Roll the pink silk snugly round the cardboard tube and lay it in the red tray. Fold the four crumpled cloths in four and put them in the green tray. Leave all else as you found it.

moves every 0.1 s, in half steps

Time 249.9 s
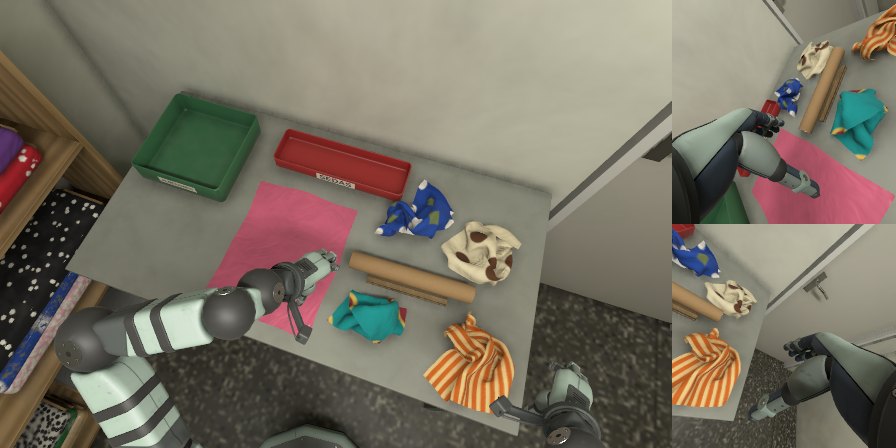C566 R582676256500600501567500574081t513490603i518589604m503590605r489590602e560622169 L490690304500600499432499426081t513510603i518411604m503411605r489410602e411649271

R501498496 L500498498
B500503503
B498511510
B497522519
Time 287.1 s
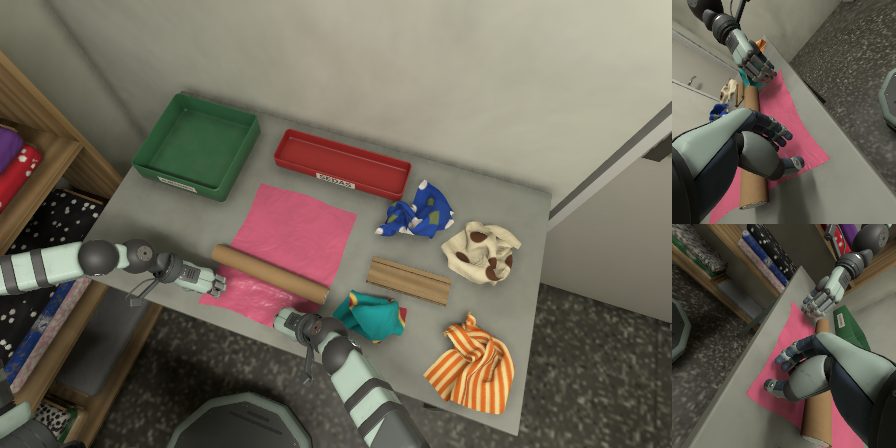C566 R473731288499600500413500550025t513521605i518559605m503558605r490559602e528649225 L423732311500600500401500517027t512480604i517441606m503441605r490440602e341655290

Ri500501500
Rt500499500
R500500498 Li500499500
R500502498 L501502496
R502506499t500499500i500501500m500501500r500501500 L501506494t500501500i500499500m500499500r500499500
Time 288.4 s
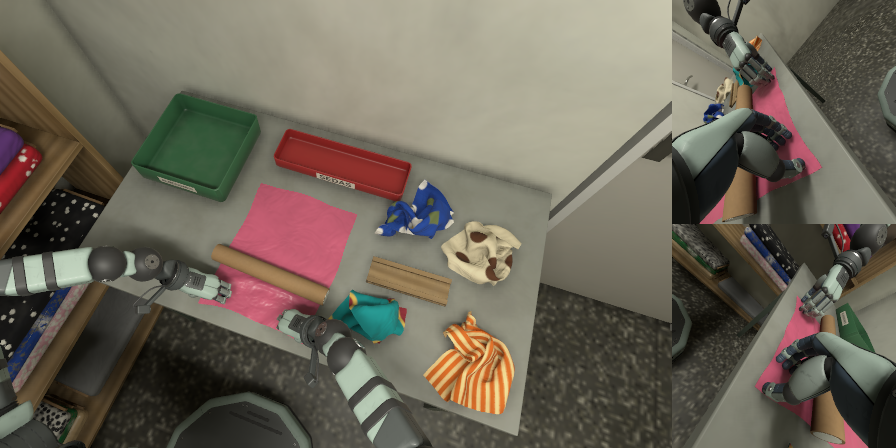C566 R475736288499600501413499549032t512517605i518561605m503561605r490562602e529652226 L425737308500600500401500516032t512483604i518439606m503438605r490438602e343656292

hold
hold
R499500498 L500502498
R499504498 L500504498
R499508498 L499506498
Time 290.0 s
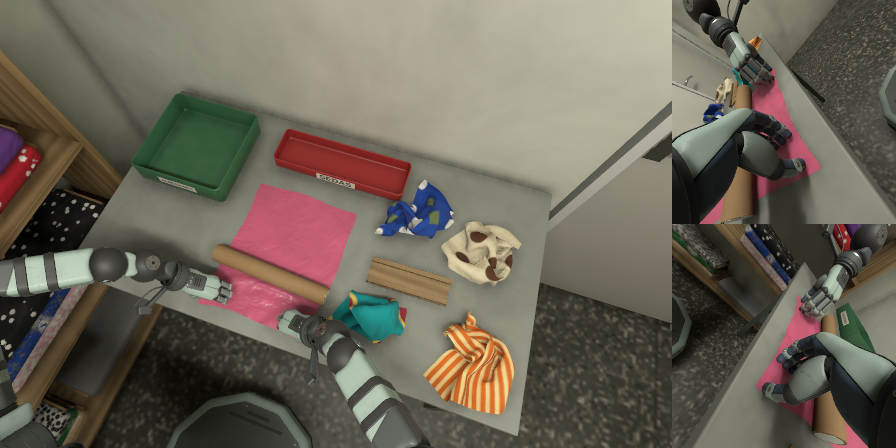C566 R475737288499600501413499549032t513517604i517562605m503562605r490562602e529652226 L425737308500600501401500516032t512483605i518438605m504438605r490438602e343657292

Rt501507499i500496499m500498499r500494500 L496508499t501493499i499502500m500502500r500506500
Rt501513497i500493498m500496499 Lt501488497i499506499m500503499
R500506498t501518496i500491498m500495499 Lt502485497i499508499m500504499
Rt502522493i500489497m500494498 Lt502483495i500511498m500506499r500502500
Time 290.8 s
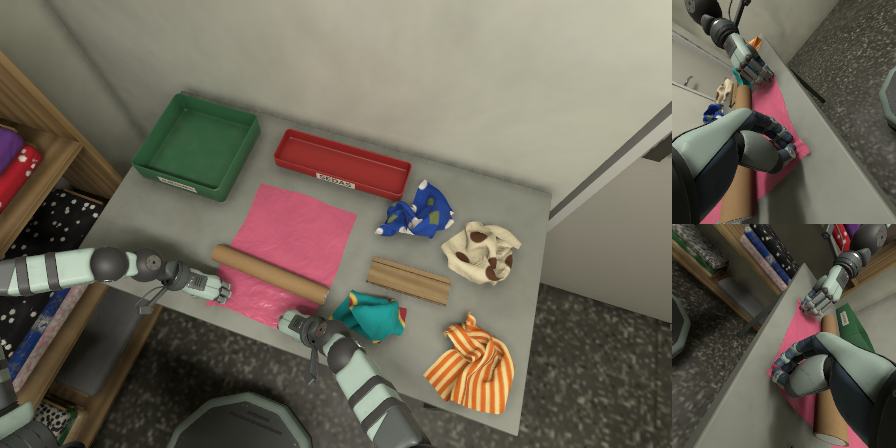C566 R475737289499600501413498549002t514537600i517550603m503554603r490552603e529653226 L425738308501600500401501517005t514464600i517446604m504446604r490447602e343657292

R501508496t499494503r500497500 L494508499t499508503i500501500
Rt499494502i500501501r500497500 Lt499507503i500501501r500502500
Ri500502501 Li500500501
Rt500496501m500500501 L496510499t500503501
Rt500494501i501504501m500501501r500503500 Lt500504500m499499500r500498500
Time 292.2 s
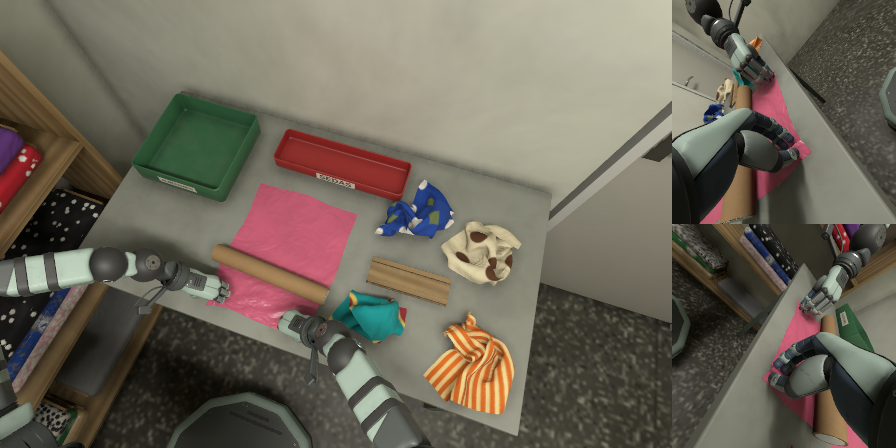C566 R474737289499600501413498549008t513531603i517551604m503553604r490548603e529653226 L425737308501600500401501517009t513469603i517446605m503447604r490451602e343657292

Ri500501501m500500501 Lt500502501m500500501
Rt500497501i500501501 Lt500502501
Rt500501500i500499500m500499500 Lt500498499i500503499m500501500
R503508497500500500500t500504499i500497500m500498500r500499500 L496508499500500500500t500497499i500504499r500501500
Rt501509497i500494498m500496499 Lt501493498i500506499m500503499
R503508497500500500500t502514494i500491497m501495498 L496508499499500498500t501488496i500509498m500504499
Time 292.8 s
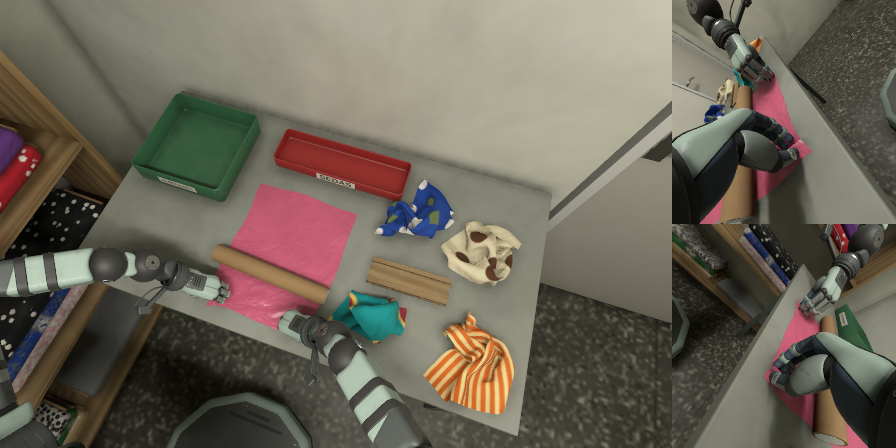C566 R474737289498600502413497549003t513535602i518549605m503551605r490548603e529653226 L425737308502600500401502517006t513466603i517447605m503449605r490452602e343657292

R503506497500500502500t502519491i499487495m501493498r500499500 Lt502481491i500514495m501506497
R503506497500502502500t502518491m500494498 L494508499498500500500t502482490i499516494m501506497r500501500
R503508497i499486495m500494498 L494508499498500500500t502487493
R503508497500500500500t503519490i500485494m500494498r500498500 L492508500499500498500t502491495m500503499
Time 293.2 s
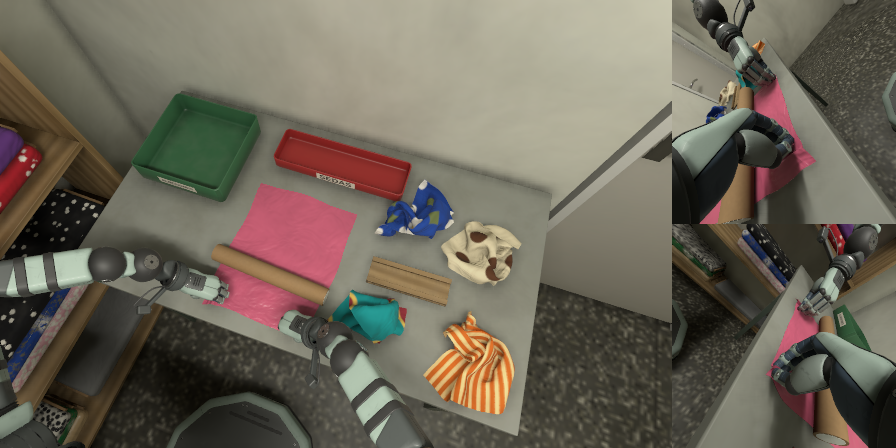C566 R474737289496600502413496550000t513538602i517549604m503548604r490547603e530654225 L426738308504600499402504517000t514454598i517449604m504454602r490453602e342658292

R505508497500500500500 Lt502491495i500515494r500501500
R500500500t503520490i499485494m500494498 L500500500t499513507i501498501m499498503r500503500
Rr500498499 Lt499510507m500500503r500505500
Ri499484494m500494498 Lt499508505m500501502r500506500
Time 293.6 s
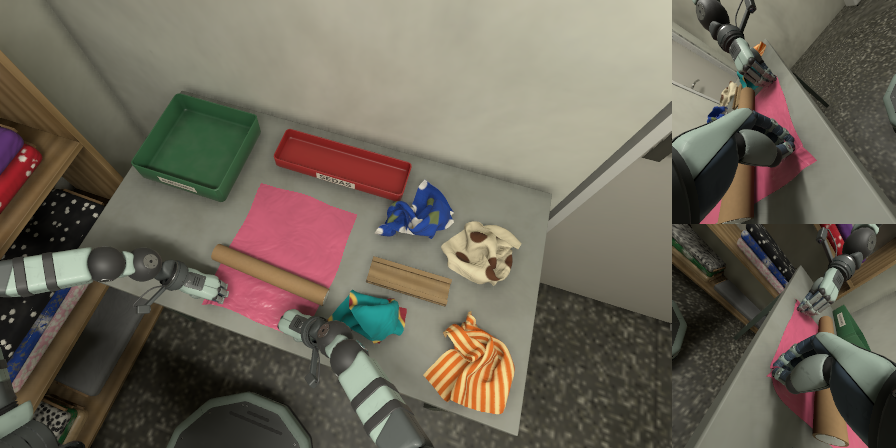C566 R474737289496600502413495550000t512539602i516549605m503547604r490545602e530654225 L426737308505600499402505517000t513461603i517448605m503453605r490456603e341659292

Rt504519489 Lt499499501m500504500r500506500
Rt504520489i500483493m501494497r500499500 Lt499498500m500505500
Rm501493497r500498500 Lm500505500
Lm500506500
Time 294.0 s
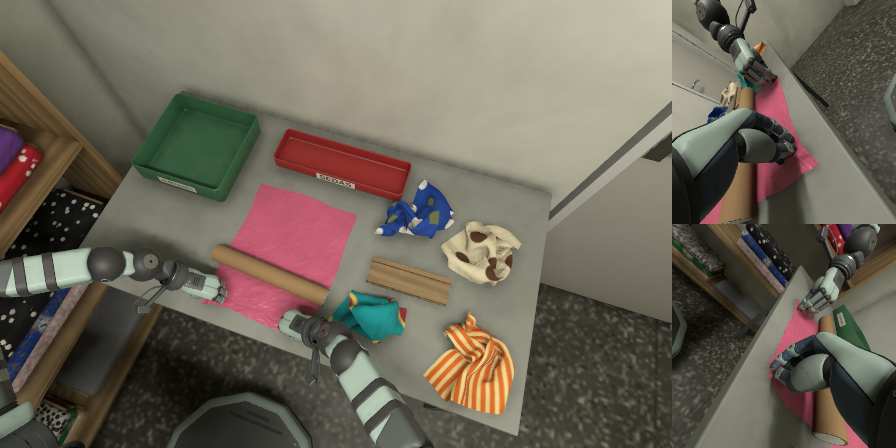C566 R474737289496600502413495550000t513540602i520545604m503547604r490543602e530654225 L426737308505600499402505517000t513461604i517447606m503456606r490461603e341658292

Lt500497500i500502500m500503499r500497500
L499502498500500502500t500495498i500505499m500502498
L498498500501500504500t500498499m500500499r500495500
L498492500502498507500t500503500i500506500m500500499
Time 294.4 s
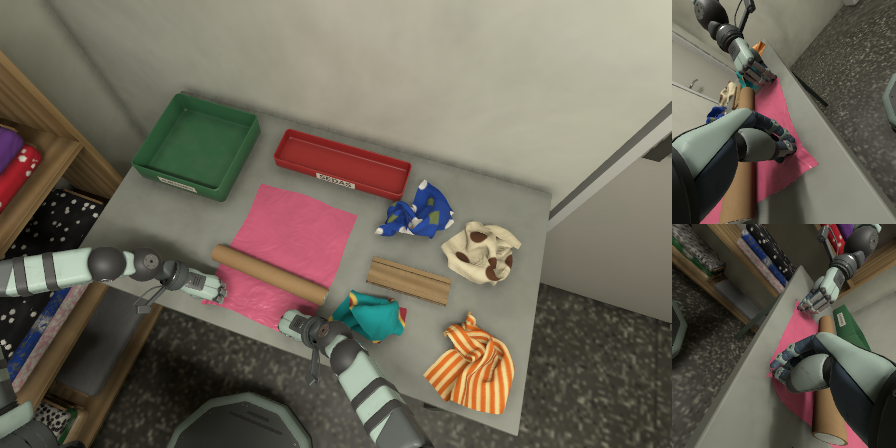C566 R474737289496600502413496550000t513540602i520545604m503547604r490542602e530654225 L426737308504600499402504517000t513459604i517450605m503457606r490459602e342658292

L500490498t500509500i500502500m500496499r500494500
L501492496501500502500t499506500i500503500m500498499r500497500
R499500498 Lt499507500i500498500m500495500r500495500
Lt500503500i501500500m500498500r500498500
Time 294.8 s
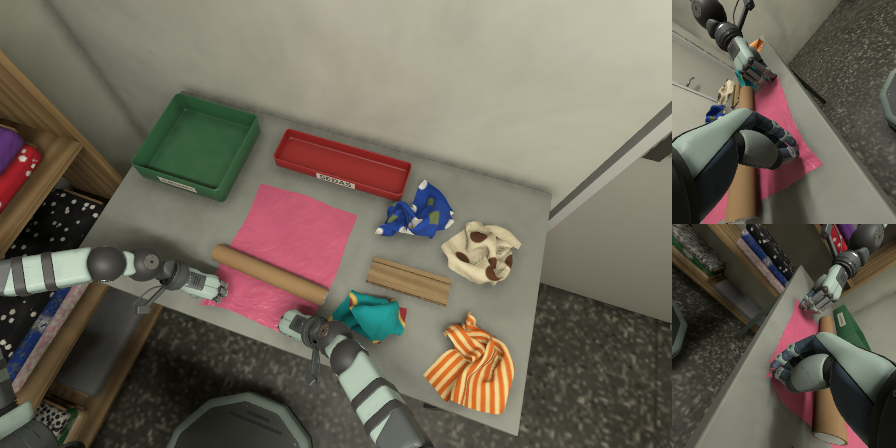C566 R474737289496600502413496550000t513540602i520545604m504547604r490542602e530654225 L425736308501600500401501517000t513467604i517453605m503454605r490454602e343656292

L500498498500500502500t500505500i500496500m500495500r500495500
Lt500502500i500499500m500498500r500498500
Lt500505500i500496500m500496500r500496500
Lt500502500i500498500m500499500r500498500
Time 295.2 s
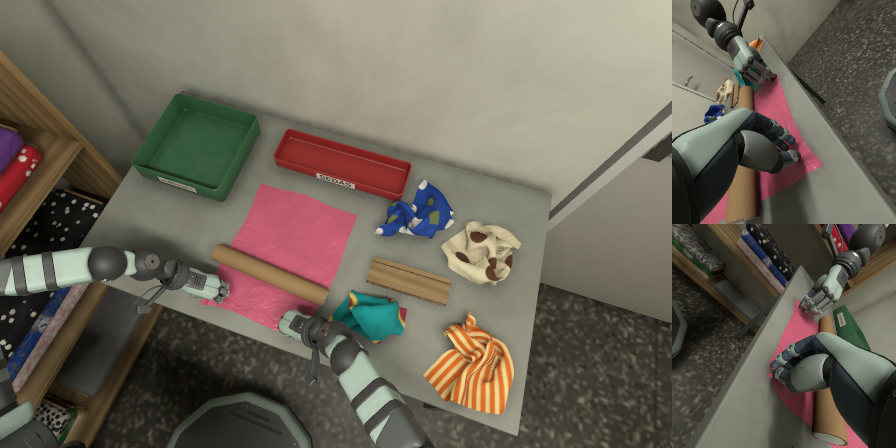C566 R474737289496600502413496550000t513540602i520545604m504546604r490542602e530654225 L426736308500600500401500517009t512471604i518450605m503450605r490449602e343656292

Lt500505500i500495500m500496500r500495500
Lt500502500i500498500m500498500r500498500
L501500496501500502500t500504500i500496500m500495500r500496500
Lt500502500i500499500m500498500r500499500
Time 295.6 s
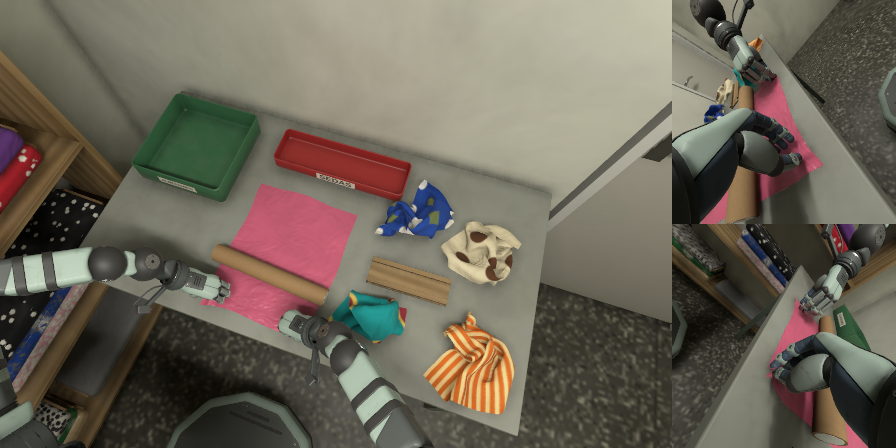C566 R474737289496600502413496550000t513540602i520545604m504546604r490542602e530654225 L426736308500600500401500517016t512475604i518446605m503447605r490446602e343655292

Lt500505500i500496500m500496500r500496500
L499498498t500507500i500493500m500493500r500493500
Lt500510500i500490500m500490500r500491500
Lt500508500i500491500m500492500r500492500
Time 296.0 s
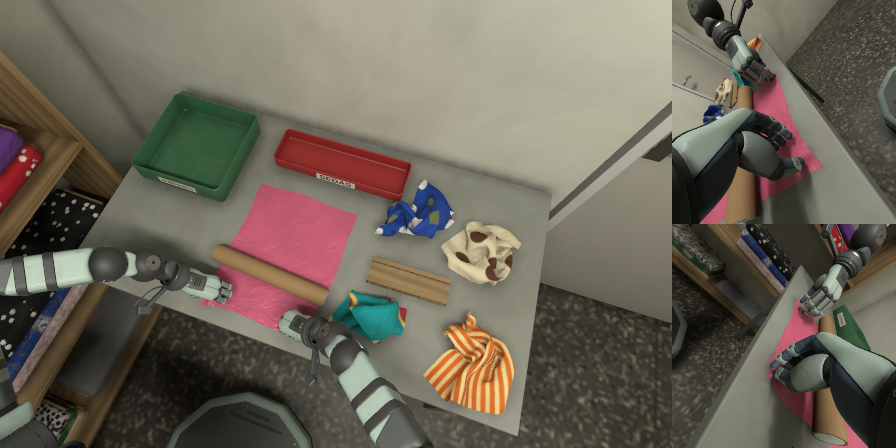C566 R474737289496600502413496550000t513540602i520545604m504546604r490542602e530654225 L426736308499600500401499517032t512483604i518439605m503438605r489438602e344655292

Li500495500
hold
hold
hold
L502502499
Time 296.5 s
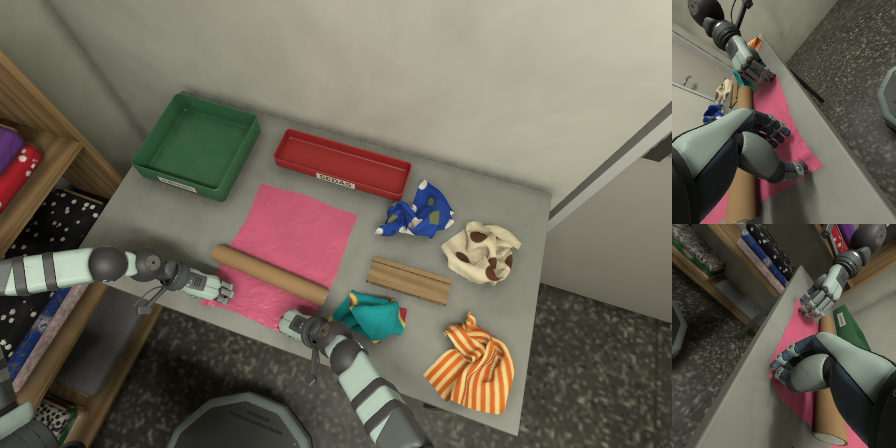C566 R474737289496600502413496550000t513540602i520545604m504546604r490542602e530654225 L426736308499600500401499517041t512487604i518434605m503434605r489433602e344655292

L507504498
L509504498500500502500
L509504498
hold
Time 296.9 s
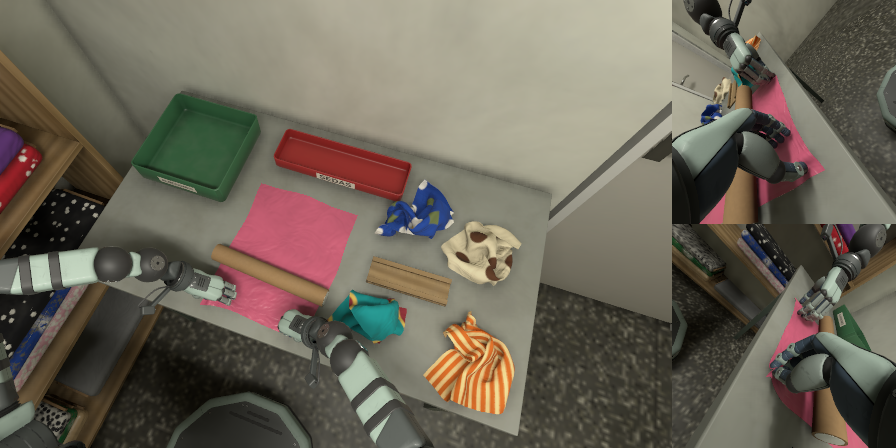C566 R474737289496600502413496550000t513540602i520545604m504546604r490542602e530654225 L427737308498600500401498517041t512487604i518434605m503434605r489433602e346655293

hold
Rt503520489
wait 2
Rm500493497 L499502498
L499506498
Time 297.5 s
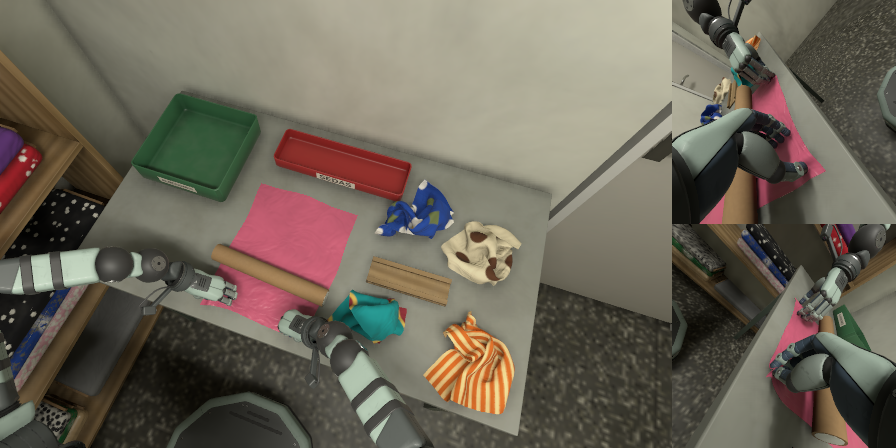C566 R474737289496600502413496550000t513540602i520545604m503547604r490542602e530654225 L427737308498600500401498517041t512487604i518434605m503434605r489433602e346656293

L499508498
L498510500
L498510500i500499500
Li500498500
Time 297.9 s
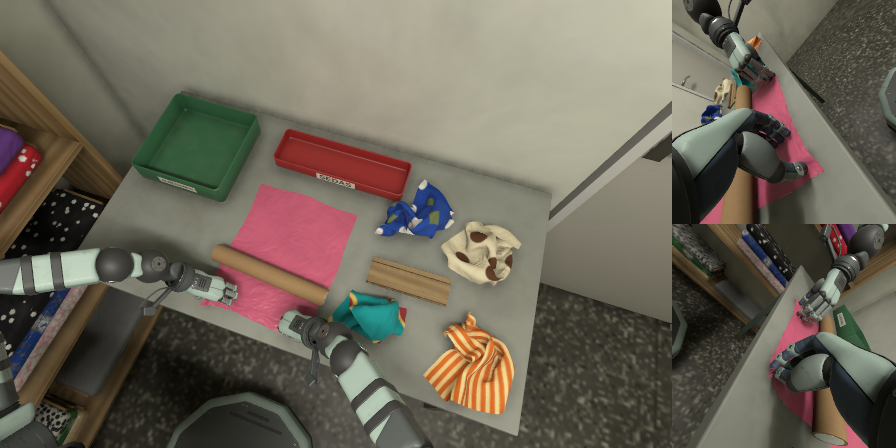C566 R474737289496600502413496550000t512540602i520545604m503546604r490542602e530654225 L428737307499600500401499517041t512488604i518435605m503434605r489433602e346656293

hold
L498508500500500502500
Rm501493497
Lt501501500i499497501m501499501
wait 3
L497508497500500500500
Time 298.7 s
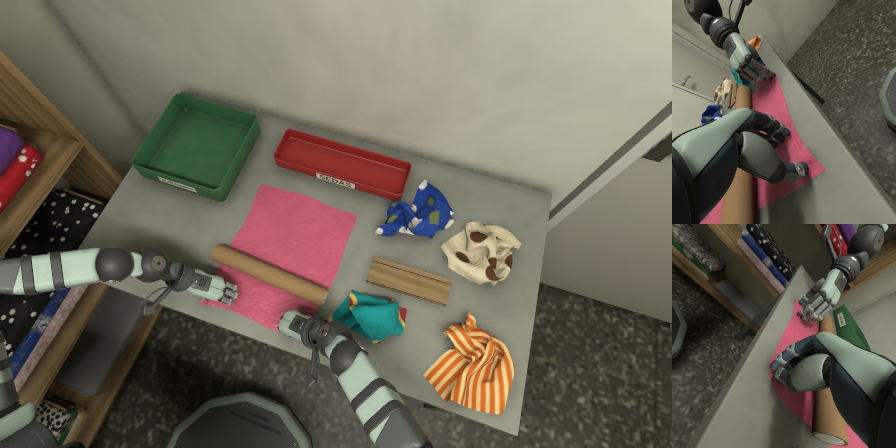C566 R474737289496600502413496550000t513540602i520545604m503546604r490542602e530654225 L428737308500600500401500517042t513488604i517434605m504434605r489433602e346656293

L497508497500500498500
Li500497500m500498500
Lt499500500
Lm499499500
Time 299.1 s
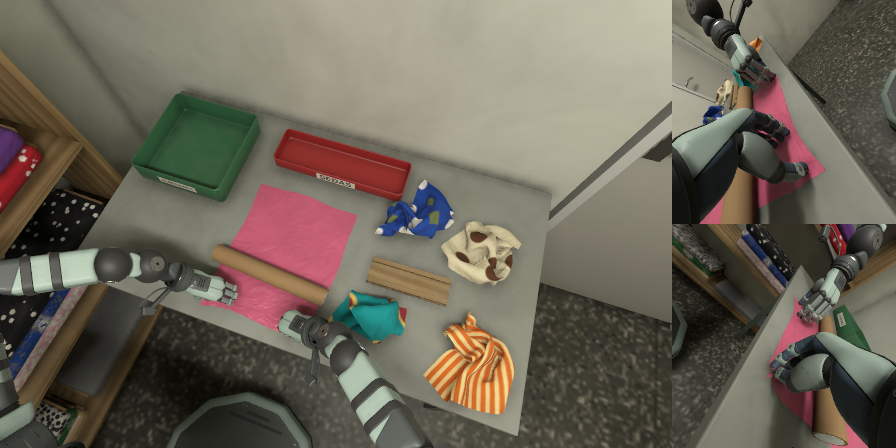C566 R474737289496600502413496550000t513540602i520545604m503546604r490542602e530654225 L428737308501600500401501517043t513488604i517432605m504433605r489433602e345657293

hold
Li501499500
hold
Lt500498500i500503500m500502500r500501500
Lt500493500i500504500r500504500
L498506500498500500500t501483497i500509499m500505499
Lt502473493i500515497m500508498r500504500
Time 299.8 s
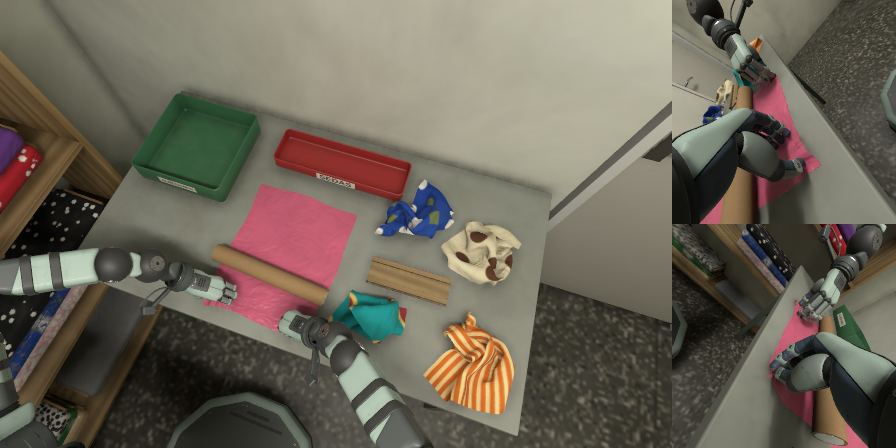C566 R474737289496600502413496550000t513540602i520545604m503546604r490542602e530654225 L428737308501600500401501517029t513478603i518437605m503436605r489437602e345657293

Lt503472491i500517496m501510498r500504500
Lt502484495m501508499r500506500
L497504497t500495500i500508499m500506500r500507500
L497504497500500500500t499503503i500503501r500506500
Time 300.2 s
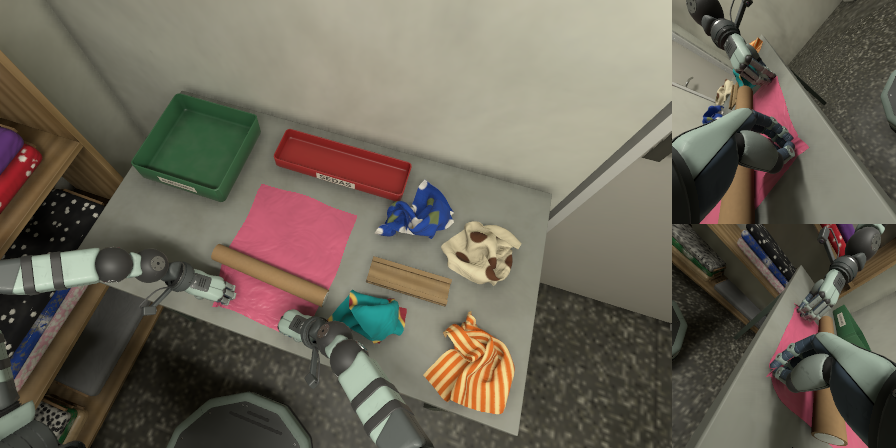C566 R474737289496600502413495550000t513540602i520545604m503546605r490542602e530654225 L428738308502600500401502517001t514460599i518448603m504445604r489444602e345657293

L497506497499500498500t499505503i500502501r500505500
Lt499506503m500502501r500505500
Lt500505502i499500500r500503500
L496508499500500500500t500507503i500499501m500499501r500499500
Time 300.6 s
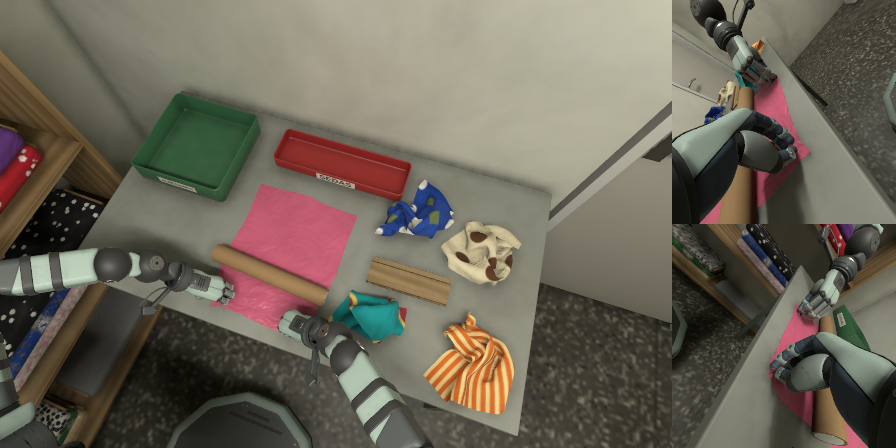C566 R474737289496600502413495550000t513540602i520545604m503546605r490542602e530654225 L428738308503600499402503517005t513465601i517449604m503447604r489449603e344658293

L494508499499500498500t499509503i500496501m500498501
L494506499t500504502i500498501m500500501r500502500
Lt500497499i500502499m500502499
L497508497500500498500t501491497i500507498m500504499
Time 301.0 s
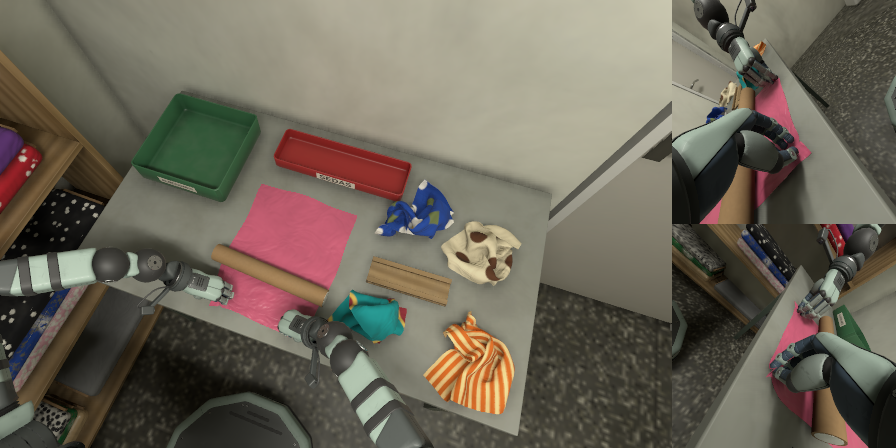C566 R474737289496600502413496550000t513540602i520545604m503546604r490542602e530654225 L428738308505600499402505517007t513466602i517447605m503446605r489449603e343658293

Lt502483492i500512496m500507497
L496506499499500498500t502482491i499512496m500507498
Li499510496m500506498r500501500
L496506499499500498500i499511496m500504499r500502500
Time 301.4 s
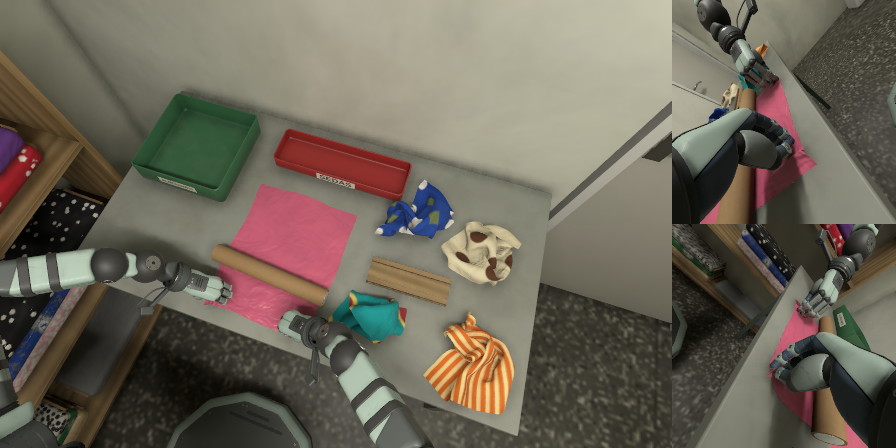C566 R474737289496600502413496550000t513540602i520545604m503546605r490542602e530654225 L428738307507600498402508517000t513456598i517451603m503453603r489451603e342659293

Lt503490495i500512496
L500500500t500514507i501496502m500497503r500502500
Lt500510507i500495502m500500503r500505500
Lt500507505m500502502r500506500
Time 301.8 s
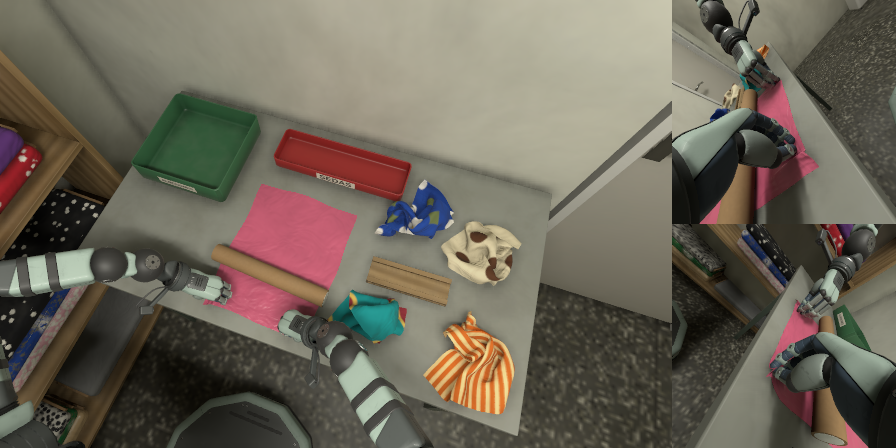C566 R474737289496600502413496550000t513540602i520545604m503546604r490542602e530654225 L428738307508600498402509517000t513462603i518449605m503453605r489455603e342659293

L499502498t500500502m500504501r500506499
Lt500498501m500505500r500506499
Lm500506500
Li500501500r500501500
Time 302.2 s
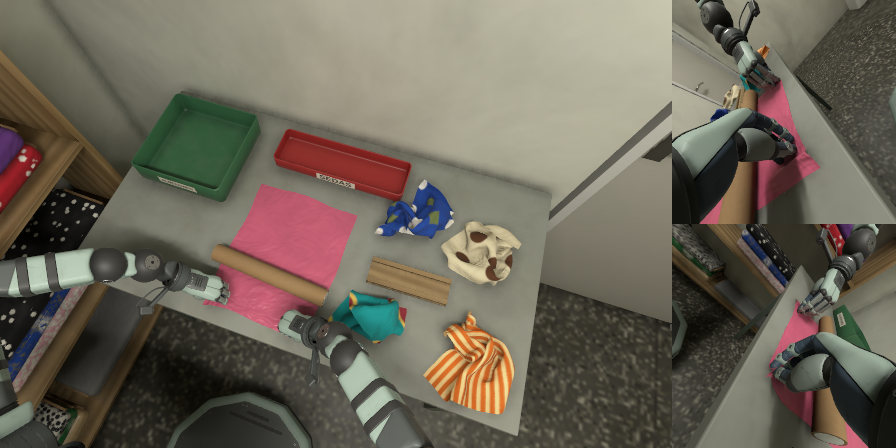C566 R474737289496600502413496550000t513540602i520545604m503546605r490542602e530654225 L428737307508600498402509517000t513461605i517447606m503457606r489461602e342659292

L499498498501498502500t500509499i500506500m501496499r500494500
L499490498502494507500t499510500i500507500m500496499r500493501
L499482498502494507500t499507499m500496499r500494500
L499482496500496506500t500503500i500501500m500498500r500496500
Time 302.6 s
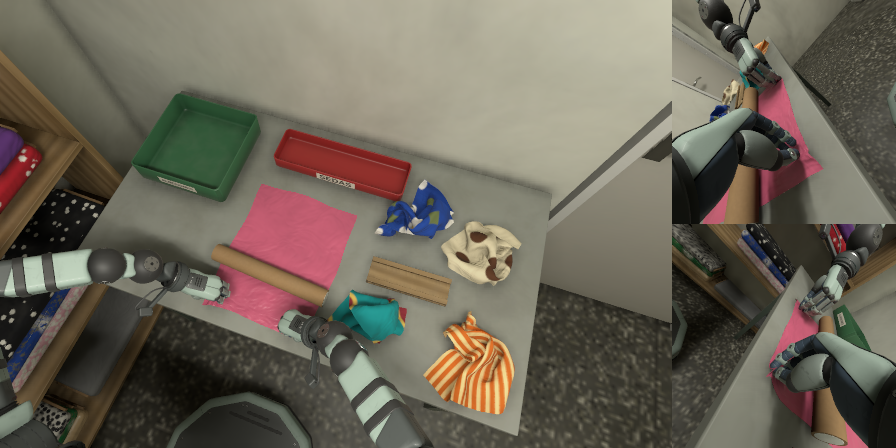C566 R474737289496600502413496550000t513540602i520545604m503546604r490542602e530654225 L427735307504600499401504514003t512469604i517453606m503453605r489455602e342657292

L500488498501496504500t500503500i500497500m500496500r500495500
L499494498
Lt500503500i500497500m500497500r500496500
L499498498500498500500t500503500i500497500m500497500r500497500
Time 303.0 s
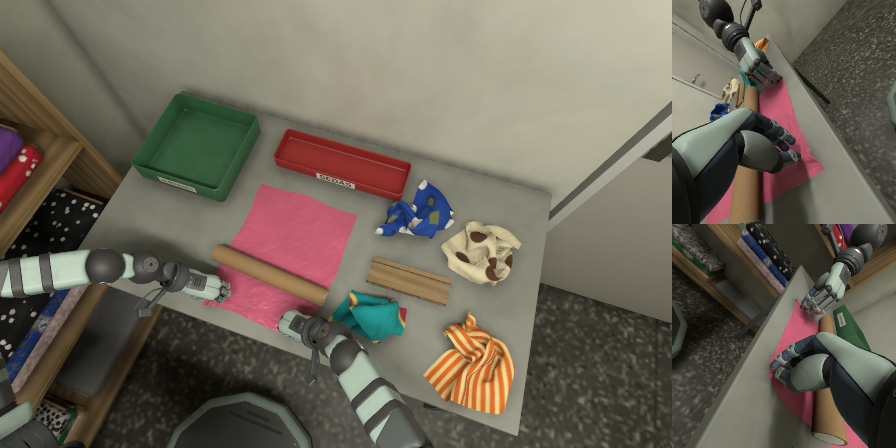C566 R474737289496600502413496550000t513540602i520545604m503546604r490542602e530654225 L427734307503600500401503512009t512471604i518450606m503450605r489450602e342655291

L497500497t500503500i500497500r500497500
L497500497501498502500t500503500i500497500m500497500r500497500
Lr500497500
L499498498t500502500i500497500m500497500r500497500
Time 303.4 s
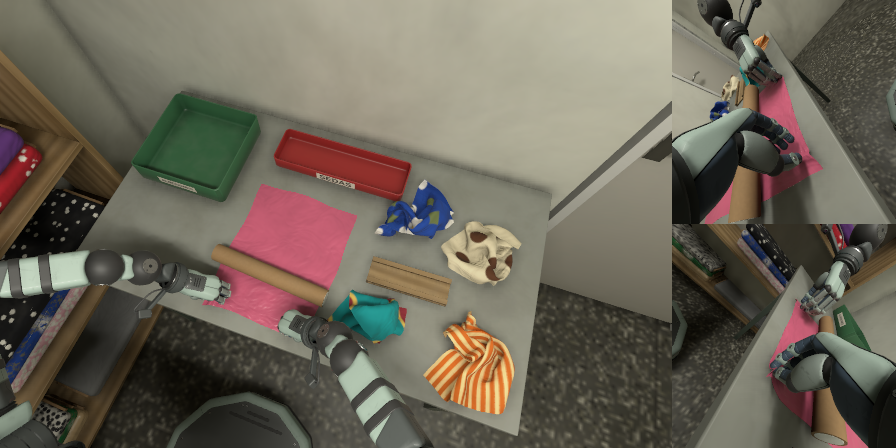C566 R474737289496600502413496550000t513540602i520545604m503546604r490542602e530654225 L427734307501600500401501511016t512475604i518447606m503447605r489446602e342655291

L497498497500498500500t500503500m500497500r500497500
L497500497500498502500t500506500i500495500m500494500r500495500
Lt500508500i500492500m500492500r500492500
Lt501508500i500492500m500493500r500493500
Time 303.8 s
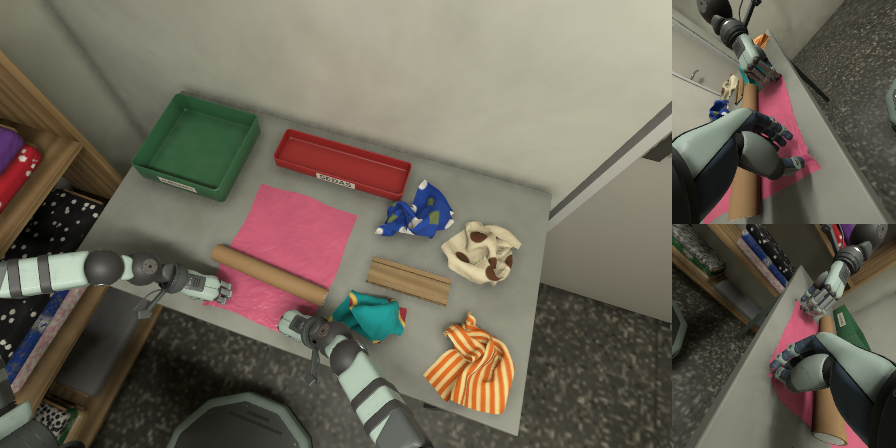C566 R474737289496600502413496550000t513540602i520545604m503546604r490542602e530654225 L426734307501600500401501510027t512480604i518441606m503441605r489441602e342655291

hold
hold
Lt500501500
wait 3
L500504498
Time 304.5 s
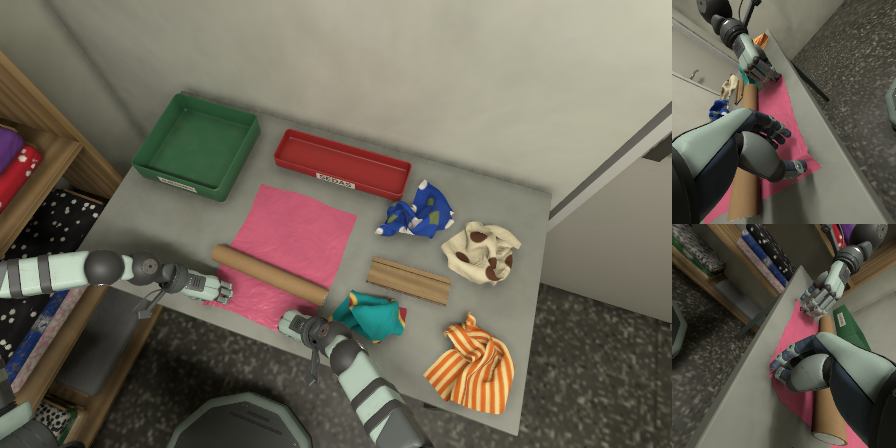C566 R474737289496600502413496550000t513540602i520545604m503546604r490542602e530654225 L426734307501600500401501510037t513485604i518436606m503436605r489436602e342655291

L503508497
L505510497
L505510497500500498500
L505506497
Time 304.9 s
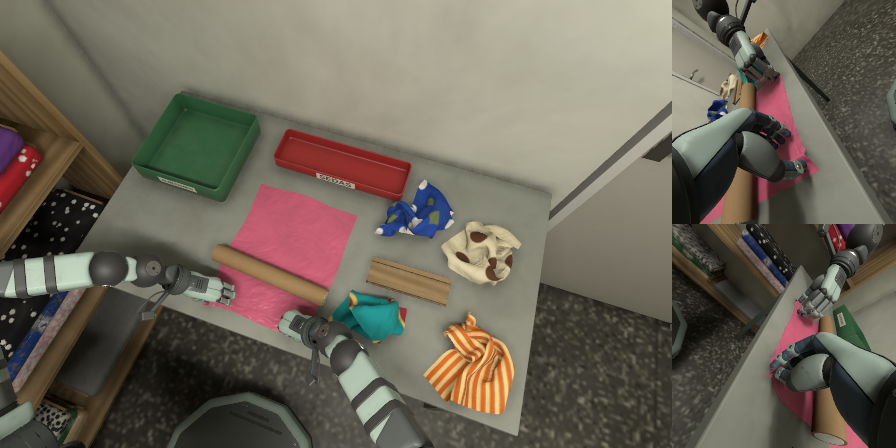C566 R474737289496600502413496550000t513540602i520545604m503546604r490542602e530654225 L427737306501600500401501510037t513485604i518436606m503436605r489436602e343656292

L501504496
hold
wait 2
L500500500
L500502500
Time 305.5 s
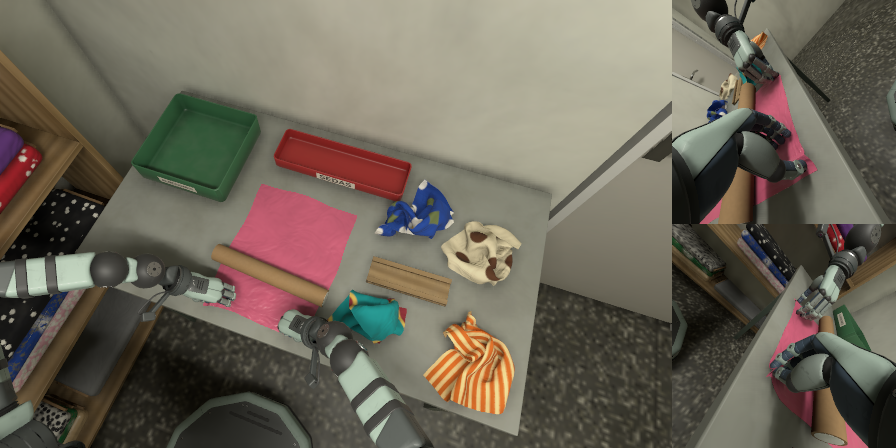C566 R474737289496600502413496550000t513540602i520545604m503546604r490542602e530654225 L427737306501600500401501510037t513485604i518436606m503436605r489436602e343656292

L500506498
L500506498
L499508498
hold
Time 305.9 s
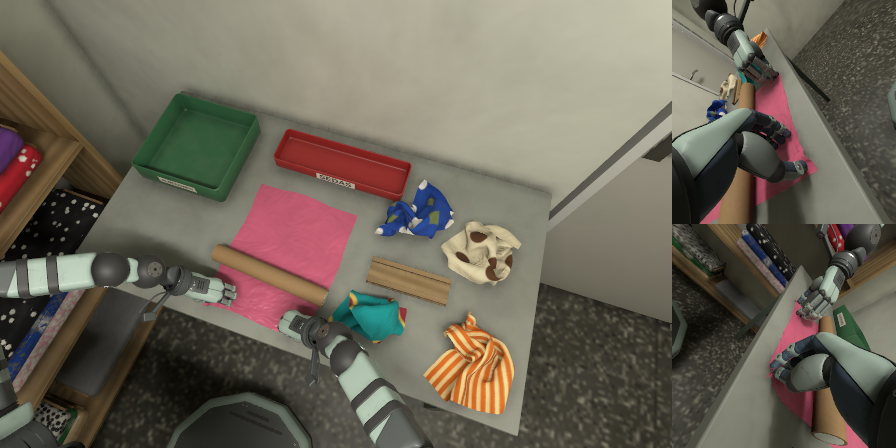C566 R474737289496600502413496550000t513540602i520545604m503546604r490542602e530654225 L428737306501600500401501510037t513486604i518436606m503436605r489436602e344656292

L499506498t500498500
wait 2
Lt500497500i500502499m500502500r500502500
Lm500501500r500504500
Lt501492499i500505499m500501500r500506500
L498504500t501488498i500506499m500502499
L498504500499498498500t501488498
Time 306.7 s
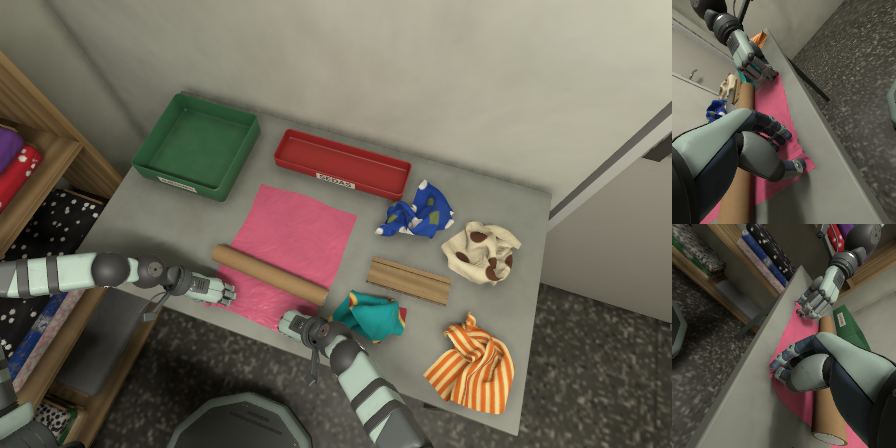C566 R474737289496600502413496550000t513540602i520545604m503546604r490542602e530654225 L428737306501600500401501510029t513481604i517441604m503438605r489442602e344656292

L499504498t501491499i500504500m500503500r500502500
L499504498i500503500m500503500r500502500
Lt500496500i500504500m500504500r500503500
L499504498t500496500i500504500m500504500r500504500
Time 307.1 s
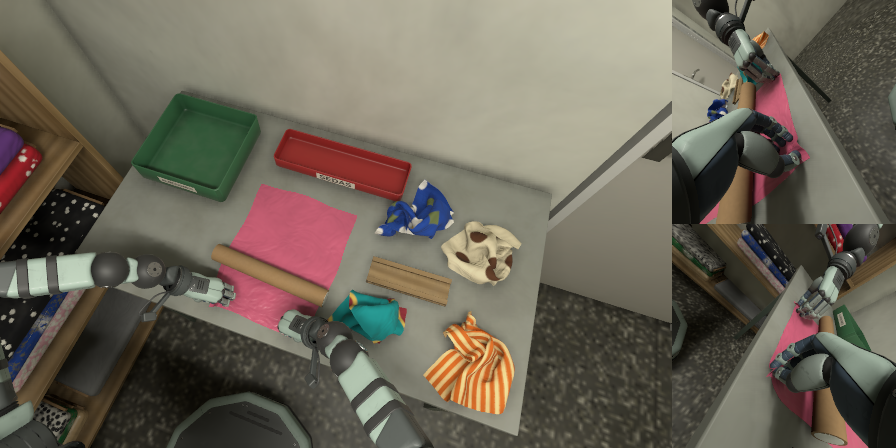C566 R474737289496600502413496550000t513540602i520545604m503546604r490542602e530654225 L428738306502600500400502509016t514472603i517445604m503442604r489444602e343657292

Li500504500
Lt500496499i500505499m500503500r500503500
L496506499500500500500m500503500r500503500
Lt499500500i500503500r500503500
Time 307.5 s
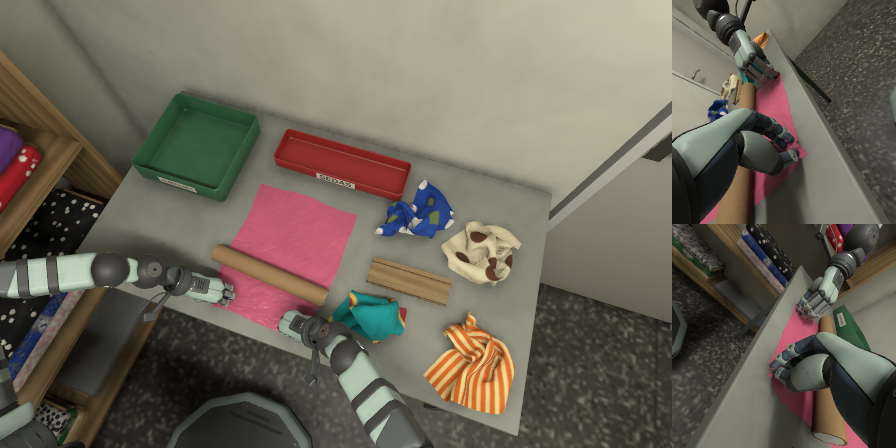C566 R474737289496600502413495550000t513540602i520545604m503546604r490542602e530654225 L428738306503600500400503509009t514468602i518448604m503446604r489448602e343657292

Lt499504501i500501500m500501500
Lt499505502r500502500
hold
Lt500504501i500500501
Lt500501500i500502500
L496504499500500500500m500501500
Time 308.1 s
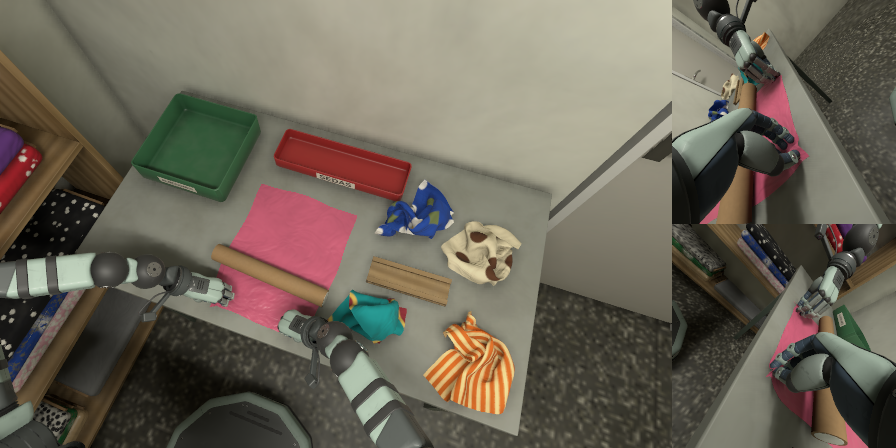C566 R474737289496600502413495550000t513540602i520545604m503546605r490542602e530654225 L428738306503600500400503509011t513471603i518448605m503447604r489451602e343657292

Lt501496499i500504499m500502500
L496504499500500500500t501494499i500505499
Li500506499m500502500r500501500
L497504497500500500500t500496499
